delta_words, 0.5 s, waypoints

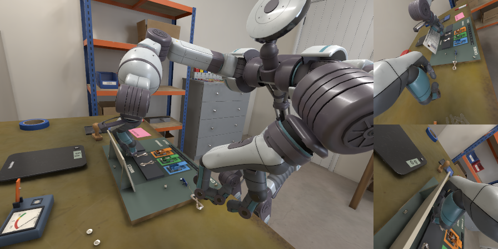R -189 326 611, 19 96 18, -67 0 75, 3, tips 24 42 133, 27 75 136, 9 54 92. L 90 251 278, 0 100 0, 88 0 -47, 3, tips 24 -42 133, 27 -76 136, 9 -54 93. Base. Camera 357, 3 31 95, 100 -9 0

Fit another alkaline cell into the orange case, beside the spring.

R down 6 tipaway 0 close 1t500501500i500498500m500500500 L right 0 tipaway 0 open 1t500500500i499500500m500500500 B500500500
